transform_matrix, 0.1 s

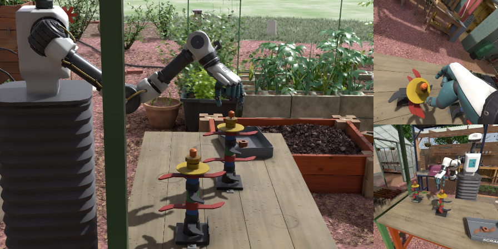R 597 -374 291, 3 4 -100, 79 -61 0, 37, tips 15 11 125, 15 83 126, 7 43 74, -9 40 65, -22 39 59. Base. Camera 194 -2081 788, 15 94 -31, 99 -15 1
matrix: 0.612 0.790 0.033 0.597 0.789 -0.613 0.042 -0.374 0.053 0.001 -0.999 0.291; gripper: 0.037; thumb: 0.015 0.011 0.125; index: 0.015 0.083 0.126; middle: 0.007 0.043 0.074; ring: -0.009 0.040 0.065; little: -0.022 0.039 0.059
base: 0.000 0.000 0.000

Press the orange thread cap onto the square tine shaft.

matrix: 0.603 0.790 0.113 0.572 0.776 -0.613 0.148 -0.408 0.186 -0.001 -0.983 0.302; gripper: 0.039; thumb: 0.015 0.010 0.125; index: 0.015 0.085 0.126; middle: 0.006 0.043 0.073
